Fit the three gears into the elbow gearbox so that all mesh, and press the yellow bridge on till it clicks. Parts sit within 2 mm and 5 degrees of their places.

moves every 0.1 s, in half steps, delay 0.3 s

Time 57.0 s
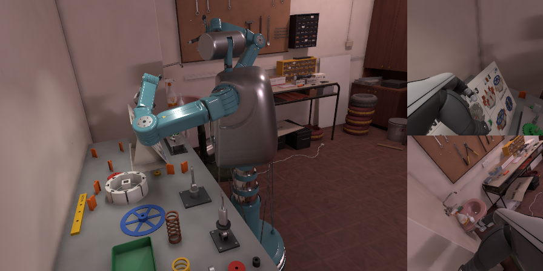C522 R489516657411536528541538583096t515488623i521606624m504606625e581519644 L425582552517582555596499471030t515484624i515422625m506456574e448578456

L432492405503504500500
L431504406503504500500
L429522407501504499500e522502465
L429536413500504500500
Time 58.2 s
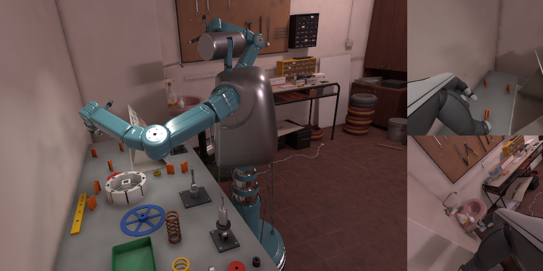C522 R489516657411536528541538583096t515488623i521606624m504606625e581519644 L385599501525579556592499461030t515484624i515422625m506456574e458582436

L481604482501504499500
L488590487
L493566493500502500500
L497540497
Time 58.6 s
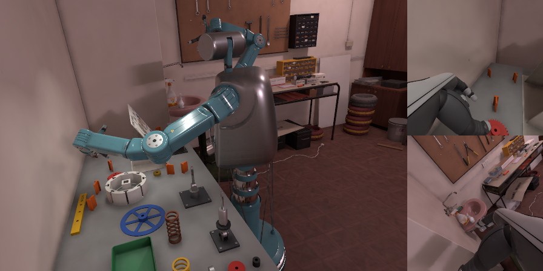C522 R489516657411536528541538583096t515488623i521606624m504606625e581519644 L379622496527578557591500458030t515484624i515422625m506456574e457589442

L500518500
hold
hold
hold
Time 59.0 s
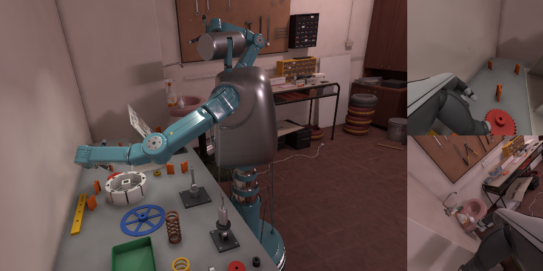C522 R489516657411536528541538583096t515488623i521606624m504606625e581519644 L378634494528577557590500456030t515484624i515422625m506456574e456593448

L502512511t500499500i500501500
L508526523t500495500i501506500m500500499
L517548542t500498500i500502500m500501500e511524503
L523560550t500496500i500504500e515530508
L524562549t500500501i500499500e514532512
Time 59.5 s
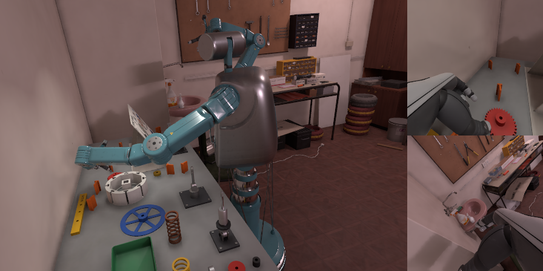C522 R489516657411536528541538583096t515488623i521606624m504606625e581519644 L378635495528578557590500456030t515484624i515422625m506456574e456594448

L519552540501500501500
L513536529t500501500i500499500m500499500
L508522517
L504510507
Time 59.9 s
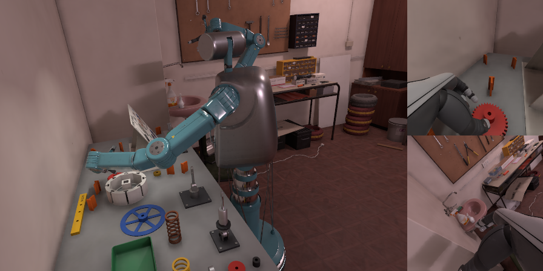C522 R489516657411536528541538583096t515488623i521606624m504606625e581519644 L382646504528578557590499456024t515481624i515426625m506457574e459600450

hold
hold
Lt500497500i500503500
L500500500t500495500i500505500
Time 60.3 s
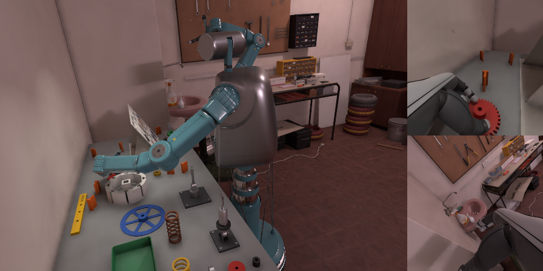C522 R489516657411536528541538583096t515488623i521606624m504606625e581519644 L384651508528577557590500456026t515481624i515425625m506456574e460603452

Lt500495500i500505500
Lt500496500i500505500
Lt500496500i500505500
Lt500496500i500505500
Lt500496500i500505500
Lt500496500i500505500
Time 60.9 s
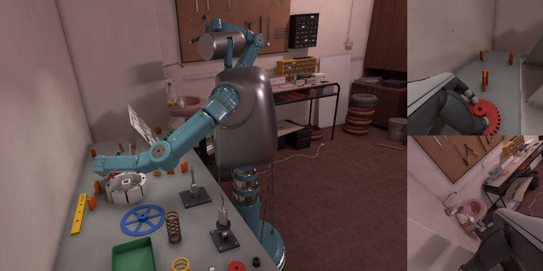C522 R489516657411536528541538583096t515488623i521606624m504606625e581519644 L384651508528577557590500456019t515477624i515429625m506456574e460603452

Lt500496500i500505500
Lt500495499i500505499m500500499
Lt500490497i501511496m500500497
Lt501485495i502516494
L500498500i502514495m500500497
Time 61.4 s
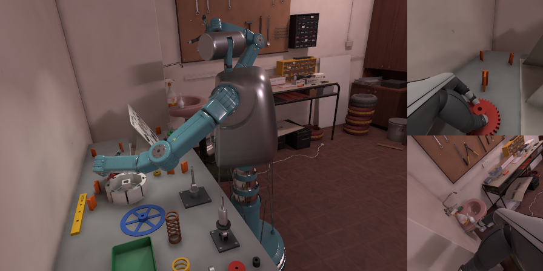C522 R489516657411536528541538583096t515488623i521606624m504606625e581519644 L384651508528577557590500456012t515473625i515435626m506456574e460603452

L499486501t501483495i502515495m500500497
L496468504m500500497
L491440514m500500497
L487414521500498500500
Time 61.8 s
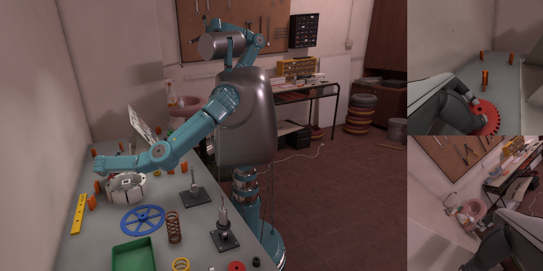C522 R489516657411536528541538583096t515488623i521606624m504606625e581519644 L384651508528577557590500456010t515472624i515437625m506456571e460603452

L485396528500496500500m500500497
L488390534500496500500
L489390538500496500500m500500497e477452499
L492390541
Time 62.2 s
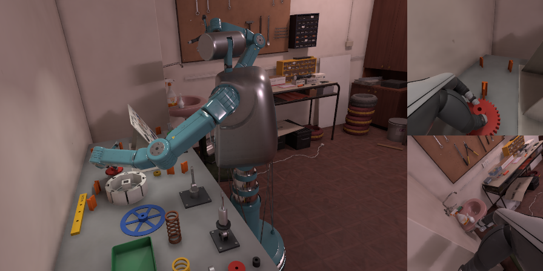C522 R489516657411536528541538583096t515488623i521606624m504606625e581519644 L382640511527577557590500457010t515472624i515437625m506456568e458599450

L494390544500496500500m500499497
L499392548
L501394551500496500500
L505396558
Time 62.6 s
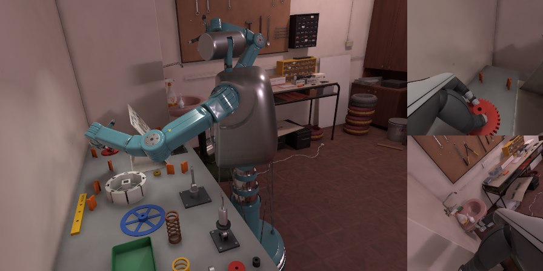C522 R489516657411536528541538583096t515488623i521606624m504606625e581519644 L380617518526578558591500459010t515472624i515437625m506456564e454590449

L512402563500496500500
L518406568
L525414573500496500500e482454533
L533420579e485454536
